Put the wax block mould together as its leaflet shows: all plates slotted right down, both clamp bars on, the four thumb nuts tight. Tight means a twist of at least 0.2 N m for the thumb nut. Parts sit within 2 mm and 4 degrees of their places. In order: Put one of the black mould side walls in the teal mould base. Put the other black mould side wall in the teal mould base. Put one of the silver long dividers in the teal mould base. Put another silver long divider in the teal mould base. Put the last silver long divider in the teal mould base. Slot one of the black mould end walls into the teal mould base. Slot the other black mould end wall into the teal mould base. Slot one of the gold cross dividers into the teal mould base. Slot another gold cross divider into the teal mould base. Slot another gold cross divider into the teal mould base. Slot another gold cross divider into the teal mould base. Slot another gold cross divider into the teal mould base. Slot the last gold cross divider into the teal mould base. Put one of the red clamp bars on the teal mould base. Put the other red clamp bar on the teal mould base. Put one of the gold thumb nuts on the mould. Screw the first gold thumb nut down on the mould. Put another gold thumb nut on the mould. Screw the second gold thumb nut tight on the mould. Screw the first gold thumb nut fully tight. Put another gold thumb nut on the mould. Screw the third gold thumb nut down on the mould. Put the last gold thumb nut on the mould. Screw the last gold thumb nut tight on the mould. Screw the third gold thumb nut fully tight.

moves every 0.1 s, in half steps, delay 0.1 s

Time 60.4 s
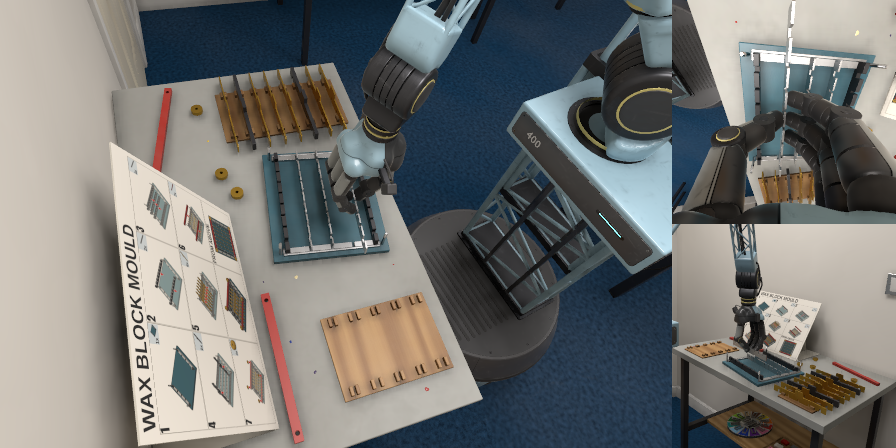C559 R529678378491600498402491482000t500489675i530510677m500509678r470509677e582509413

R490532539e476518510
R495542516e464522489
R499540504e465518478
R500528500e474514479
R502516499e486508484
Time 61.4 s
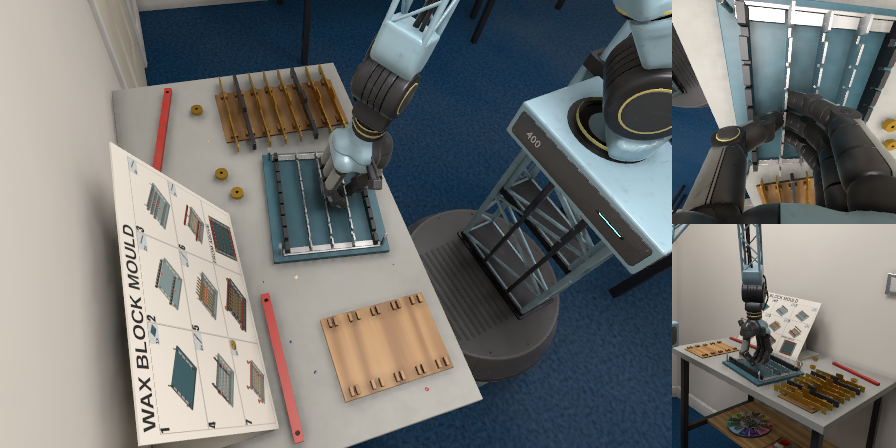C559 R527689385490599498402490483000t500489675i530510677m500509678r470509677e573515414

hold
hold
R502504499500498500500
R502510499500496500500
R500512500
R500510500
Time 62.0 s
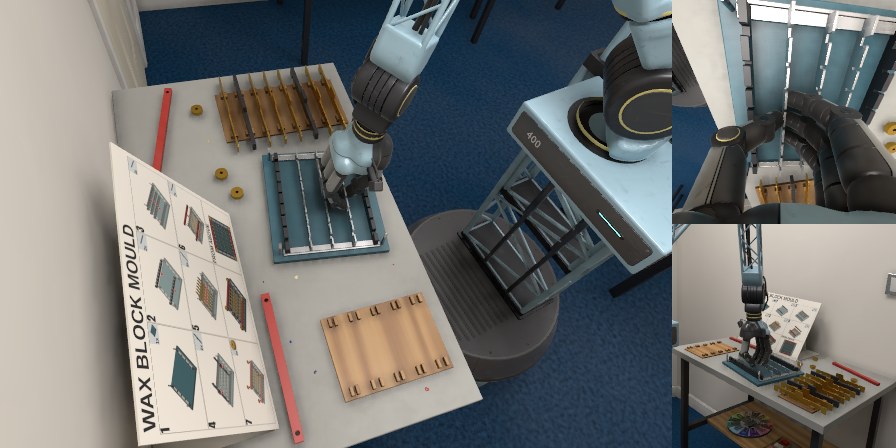C559 R527691385490599498402490482000t500489675i530510677m500509678r470509677e572515413

R500508500i500489496m500487494
R500508500
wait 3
Rt500510495i500494498m500493497r500494498
Rt500501500i500499500m500499500r500499500
Rt500499500i500501500m500501500r500501500
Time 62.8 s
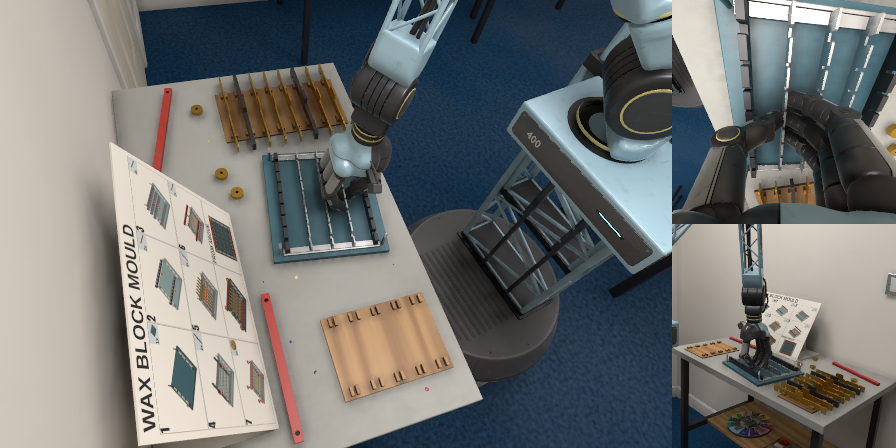C559 R527692385490599498402490482000t500489675i530510678m500509678r470509678e570516412

hold
Rt500499500i500501500m500501500r500501500
hold
Rt500495500i500504499m500505499r500505499
Rt500493500i500506499m500506499r500506499
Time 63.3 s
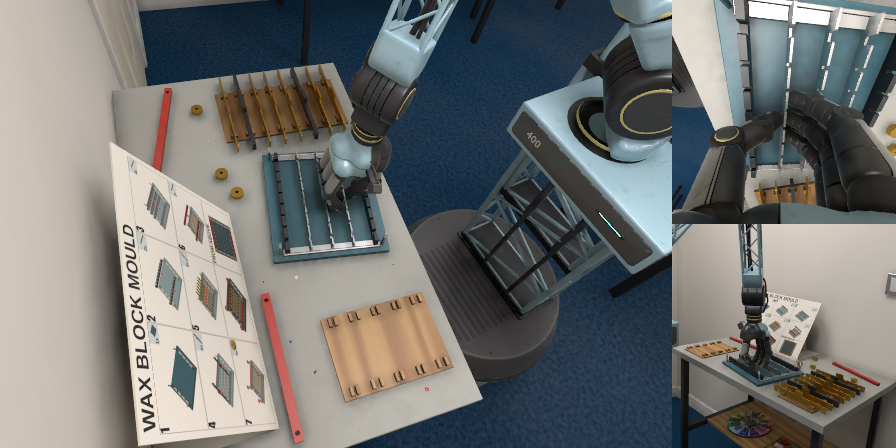C559 R527692385490599498402490482001t500488675i530512678m500512679r470511678e570516412

Rt500491501i500505500r500505500
Rt500491502i500502501m500502501
Rt500492502
Rt500493502
R502500499i500499500
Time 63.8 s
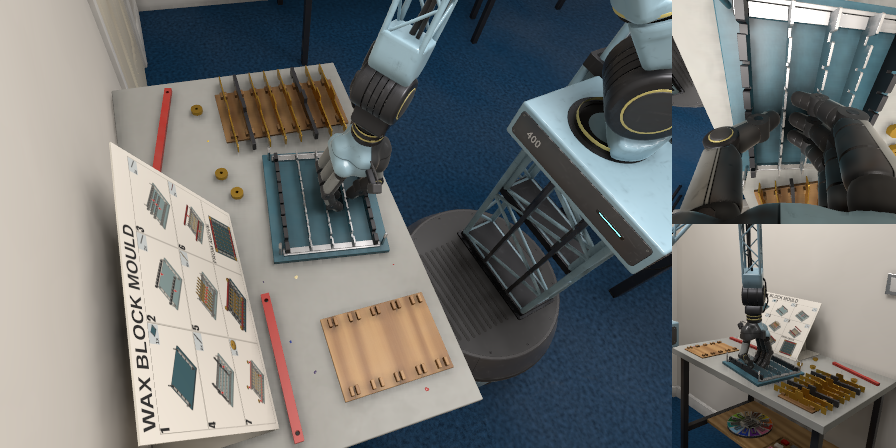C559 R527692385490599498402490482012t500482675i530517678m500517678r470517678e570516412

R503484501t500494502
R501464504t500495502
R496442514t500501500e553470530
R489434529499498498500t500504499e561466530
R476452559499496498500t500505499e545480533
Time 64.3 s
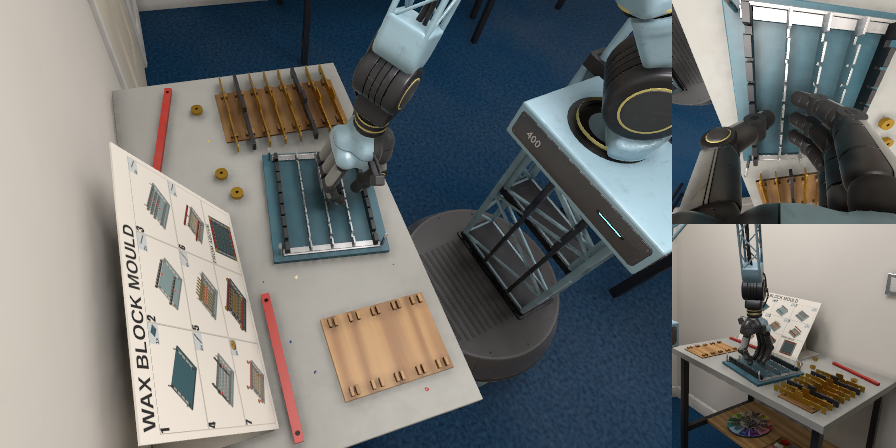C559 R527685387490599499402490482017t500476676i530516678m500517679r470517678e577512415

R467480588499496498500e521500548
R460498605499494496500t500502500e506516568
R461500609501494496500e503522575
R461500609501494497500e504522575
R462500606502494499500e503524571
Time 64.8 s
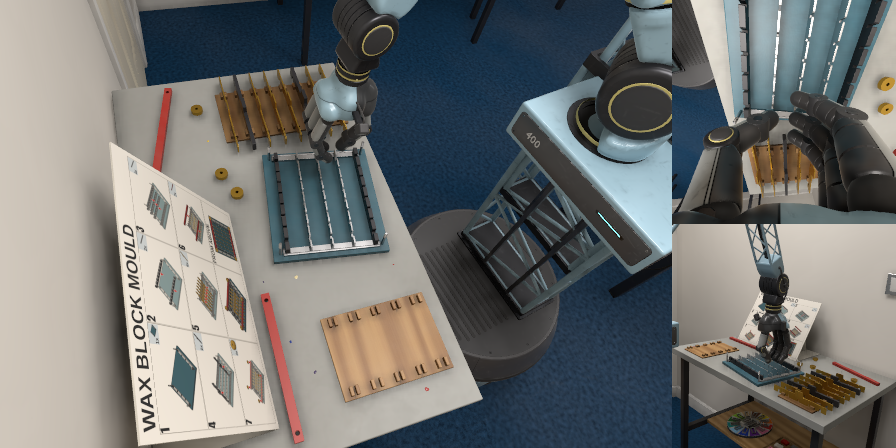C559 R519679409493600498403492477013t500481676i530516678m500517679r470517678e584512430

R462500606502496499500e504526568
R462500604501496497500
R462500604501494497500
R461502602502494499500
R469506587502496499500
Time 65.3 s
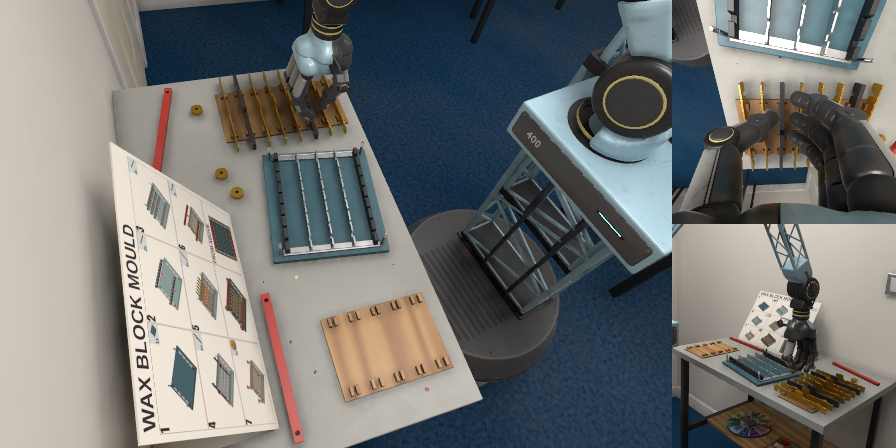C559 R509679438495600498404495472013t500481676i530516678m500517679r470517678e585520449

R477512567502496499500
R485518541
R493518517
R499514503
R500510500
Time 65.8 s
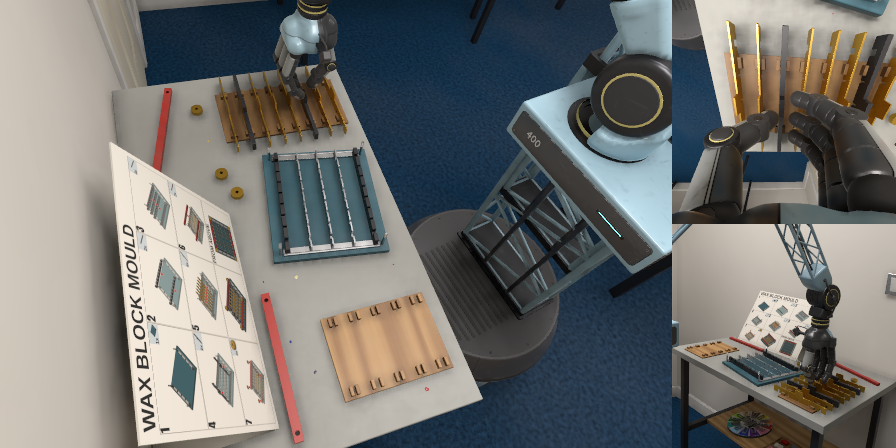C559 R503682453496600498405496469013t500481676i530516678m500517679r470517678e583527457

R500506500
R500504500
hold
hold
hold
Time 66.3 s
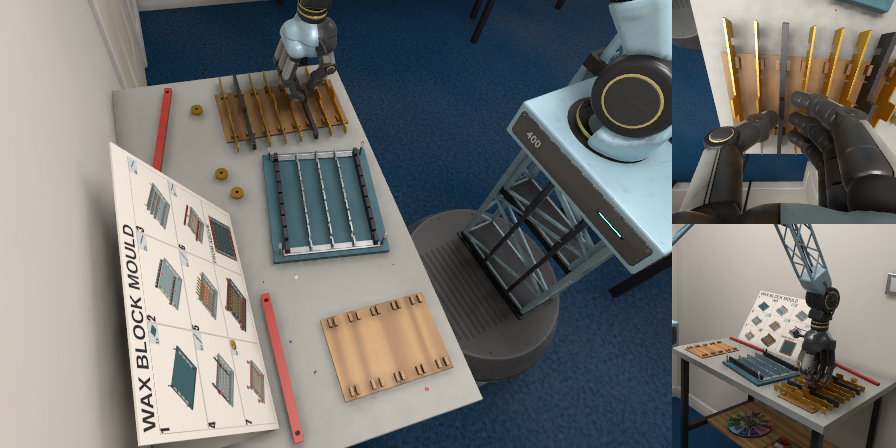C559 R503684454496600499405495469013t500481676i530516678m500517679r470517678e582527457

R502512499e499508509
R504524501499500503500
R504526501
R502520499
R501514497
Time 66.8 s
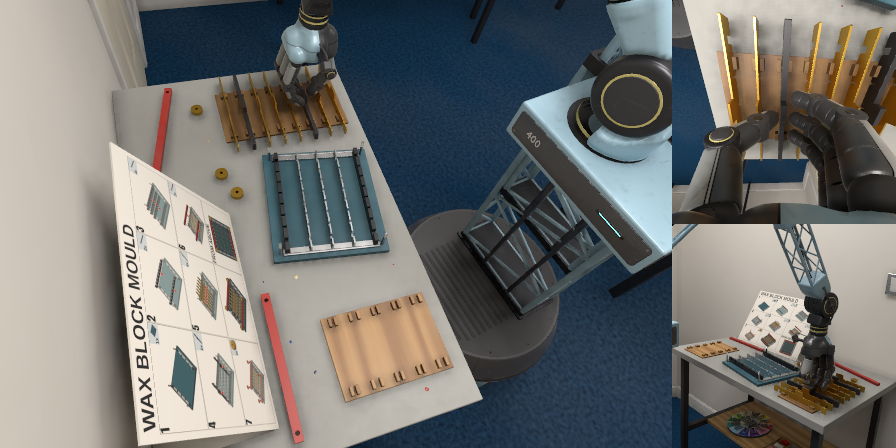C559 R504688454494600498405494469013t500481676i530516678m500517679r470517678e581529459

R500510500
R501506502
hold
hold
Rm500500499
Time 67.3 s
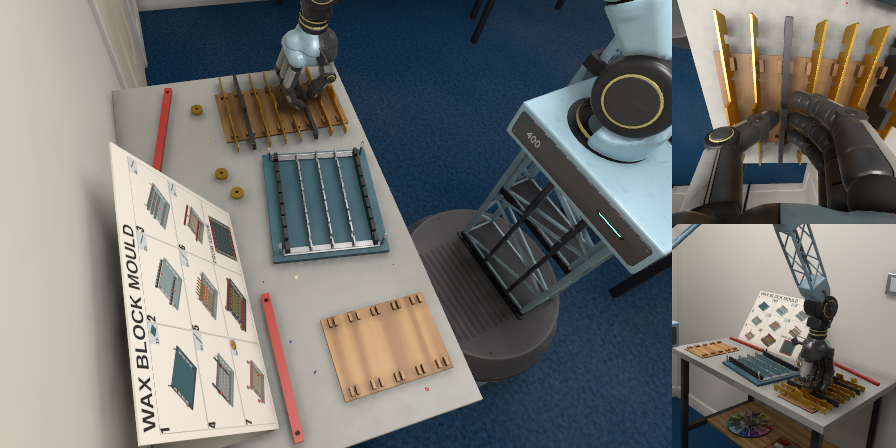C559 R504690454494600498405494469012t500481676i530516678m500517679r470517678e580531460

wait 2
Rt500504500m500490497
Rm500490498
hold
Rt500504500m500492498
Rt500506499m500490496
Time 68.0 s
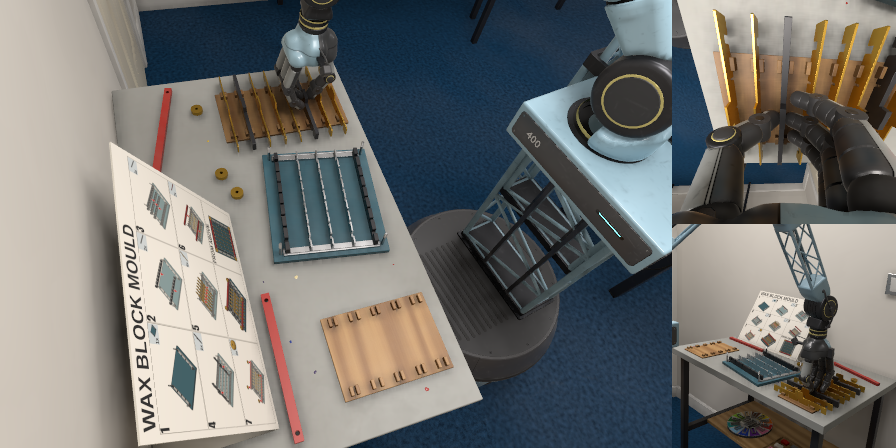C559 R504690454494600498405494469005t500483676i530516678m500511677r470517678e580531459

Rt500509499m500488495
Rt500511497m500487494
Rt500512496
Rt500512495m500487494
hold
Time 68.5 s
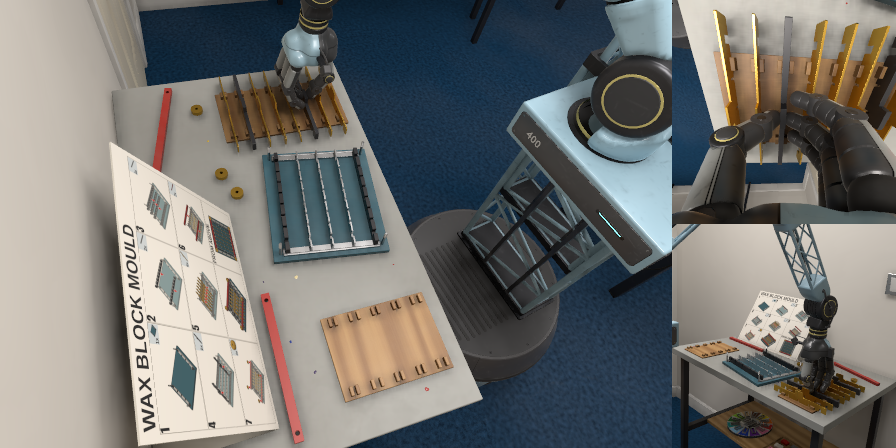C559 R504690454494600498405494469003t500485677i530516678m500510677r470517678e580531459

hold
R499482498
R499460498
R501434497
R505424490500498500500
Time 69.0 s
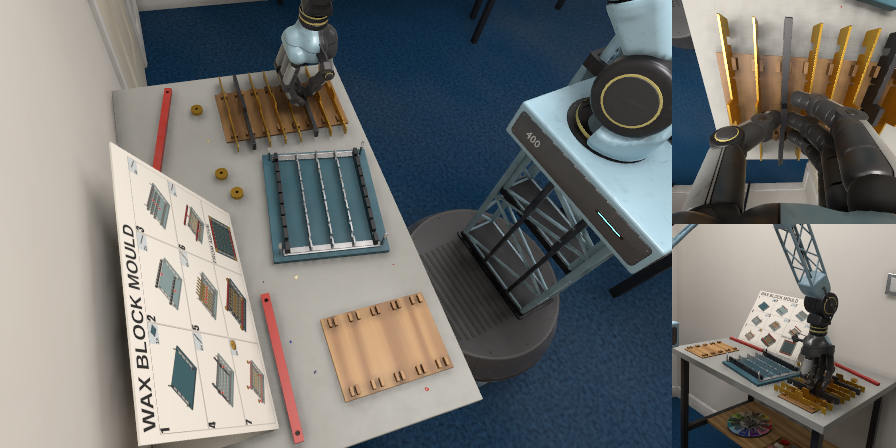C559 R503686453494600498405494469003t500485677i530516678m500511677r470517678e582528458

R507442464499486498500
R511470435499470498500e514482485
R514490419500462500500e504490486
R518496411500460500500e496490482
R516498406500458500500e491494480
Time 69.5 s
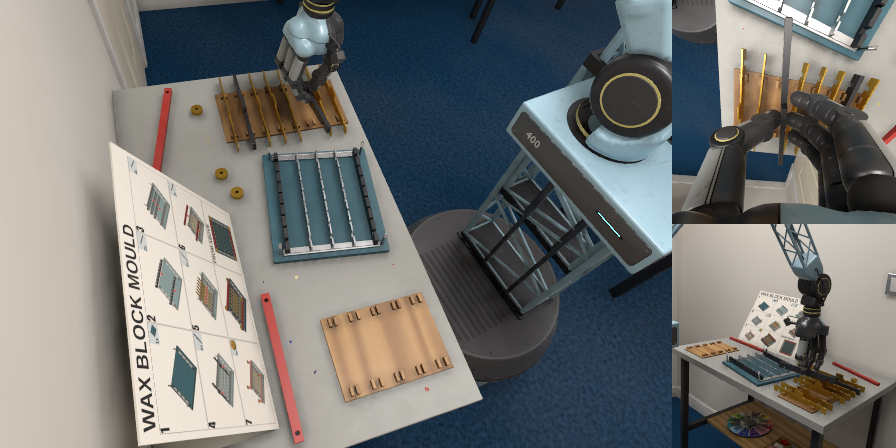C559 R506674441495600498412494452003t500485677i530516678m500511677r470517678e588521453

R514500404499458498500e489496480
R517500407499460498500e487498481
R519498407500460500500e485498482
R518498405498458501500e485498482
R517498407497458499500e481502481
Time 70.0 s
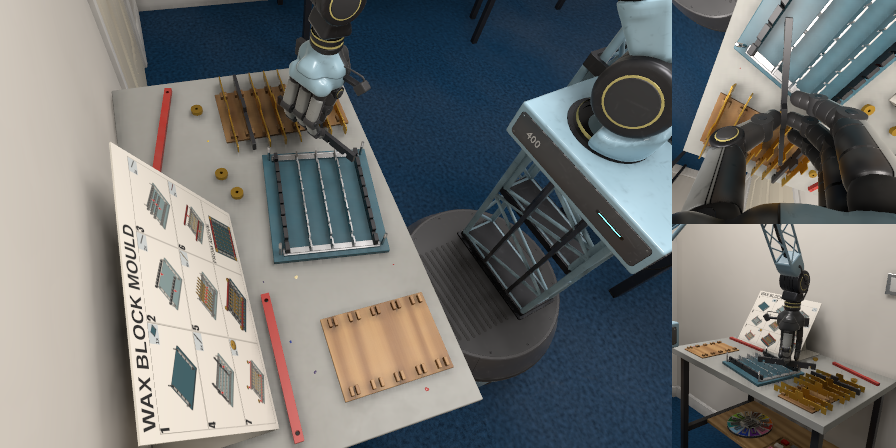C559 R510674416496600497436495423003t500485677i530516678m500511677r470517678e585519447

R517498407499460498500e478504480
R517500407500460500500
R516500406498460501500
R516500406497458499500
R517500407499458498500
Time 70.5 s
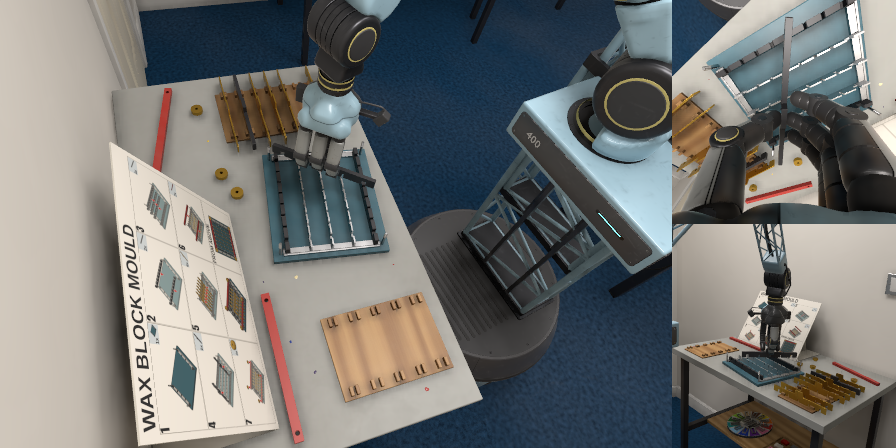C559 R515674391498600495470495405003t500485677i530516678m500511677r470517678e579520441

R516500406500460500500e466514476
R517498407498460501500
R517500414497462499500
R513510432498470501500
R507522453500480500500
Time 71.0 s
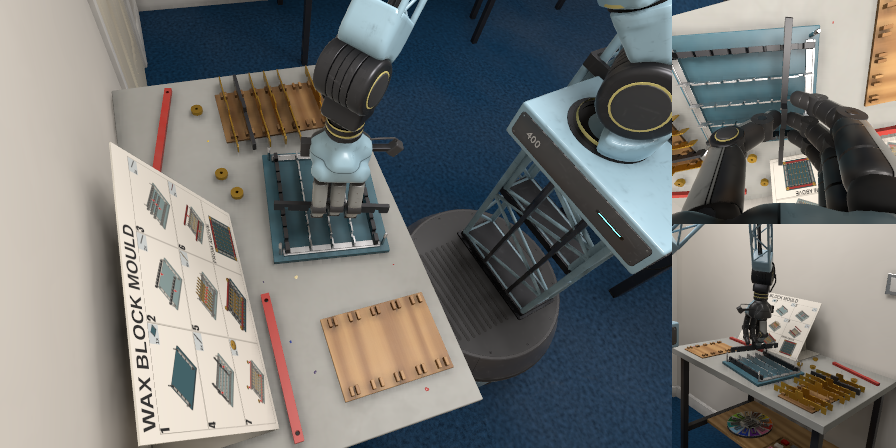C559 R519674366501600495507495400003t500485677i530516678m500511677r470517678e570523434

R505526477500490500500
R502524493
R502518499
R500510500
R500506500
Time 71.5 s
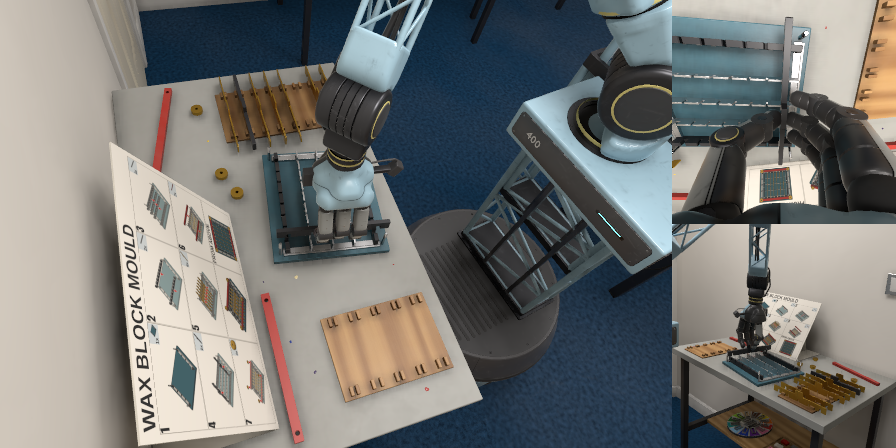C559 R520680360501600495517495402003t500485677i530516678m500511677r470517678e564527430

hold
hold
R500500500
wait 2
R499502498
R497504499
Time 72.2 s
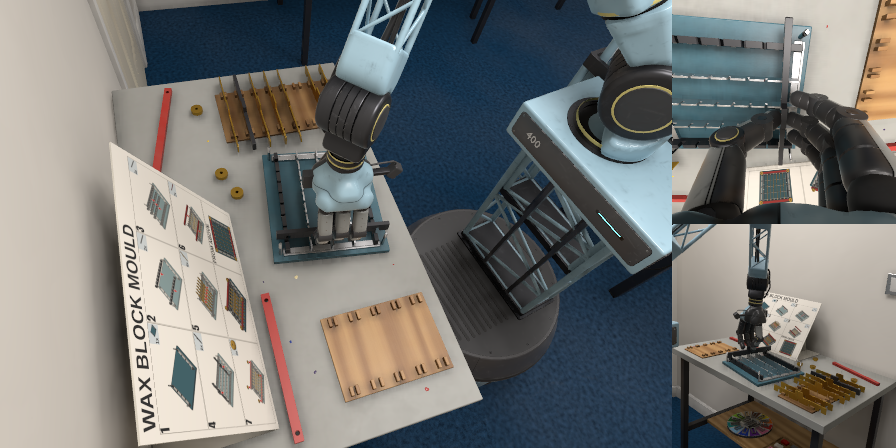C559 R520681360501600495517495402003t500485677i530516678m500511677r470517678e563528429

R497508499
R497508499
R499510498
R499512498
R500514500
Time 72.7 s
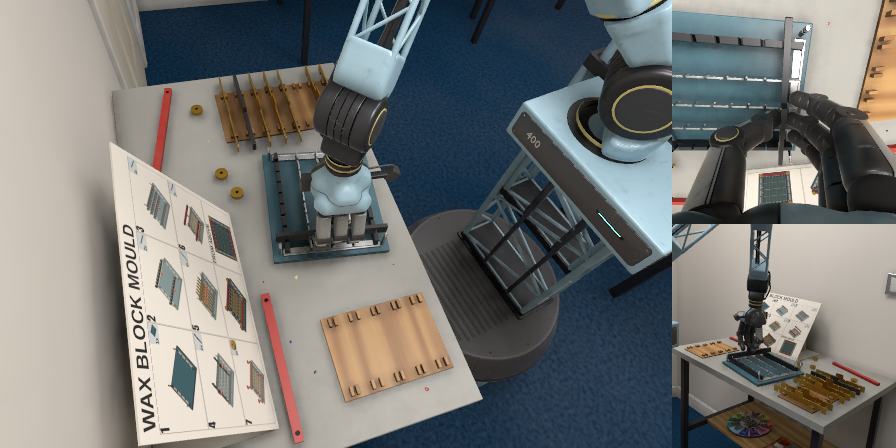C559 R519683359501600495517495402003t500485677i530516678m500511677r470517678e561529428

R500512500
R500510500e491510503
R500510500
hold
Rt500499499m500493497
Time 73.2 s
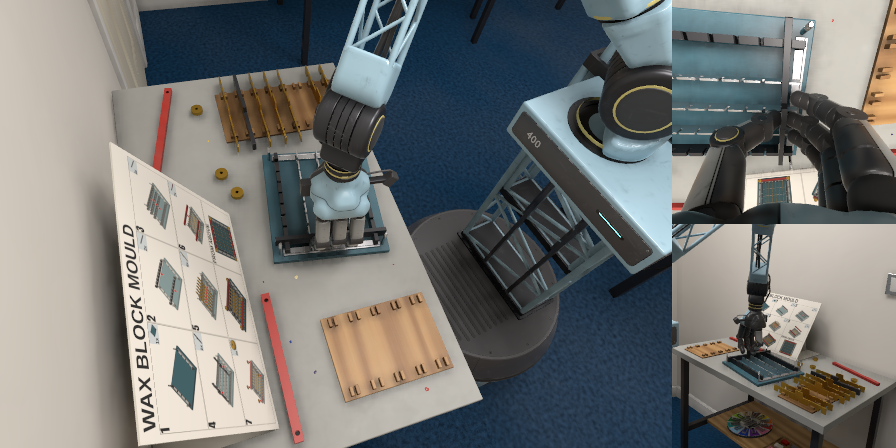C559 R519687359501600495517495402003t500486676i530516678m500512677r470517678e559531428

Rm500488495
Rt500498499m500487494
Rt500500499
Rt500494499m500505499
Rt500492499
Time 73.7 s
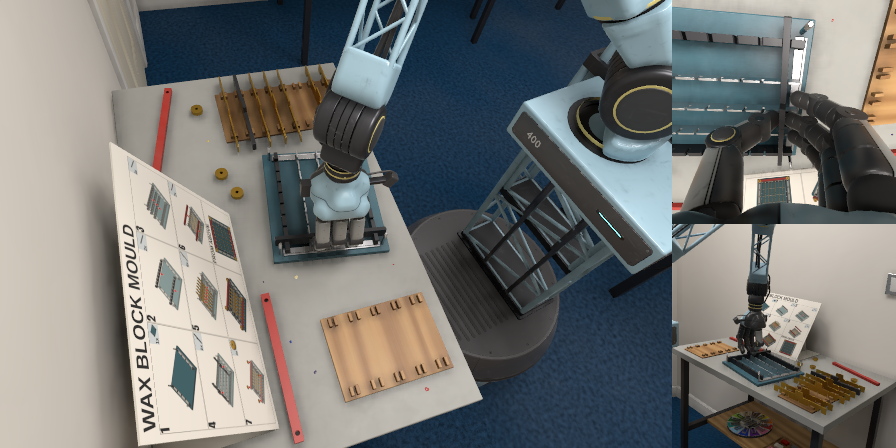C559 R519687359501600495517495402004t500482676i530516678m500509676r470517678e559531428

Rt500491499m500506499
Rt500492501m500508500
Rt500496502m500506501
Rt500501504m500503502
Rt500507503
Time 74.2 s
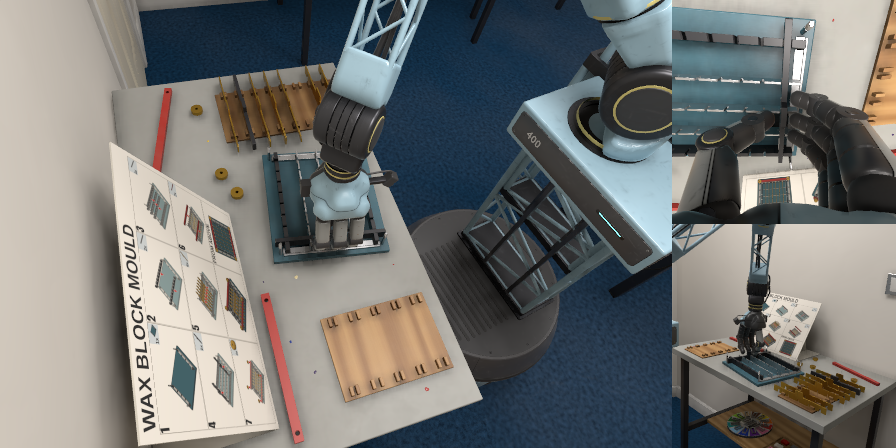C559 R519687359501600495517495402020t500475675i530516678m500519675r470517678e559531428

Rt500507503
Rt500510501m500499500
Rt500509499
R501508497t500506497
Rt500500496
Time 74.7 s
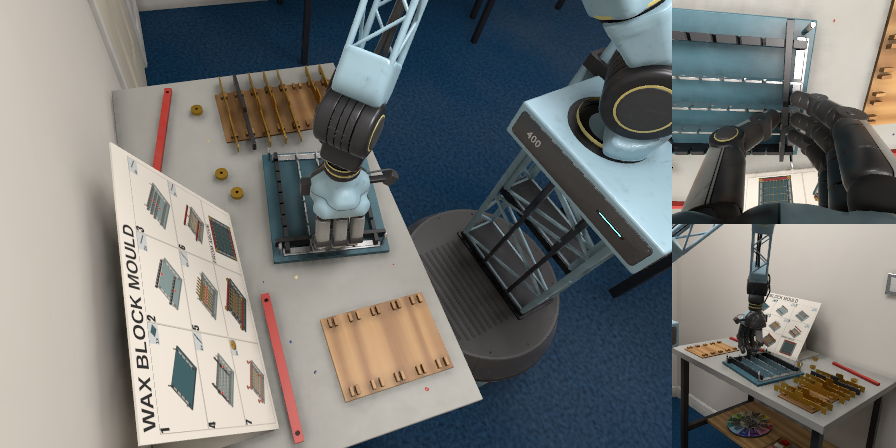C559 R519686360501600496517496402012t500484678i530516678m500519677r470517678e559531428

Rt500492497
Rt500492497
R500496500t500496502m500498501
R499478503
R494462508500502500500
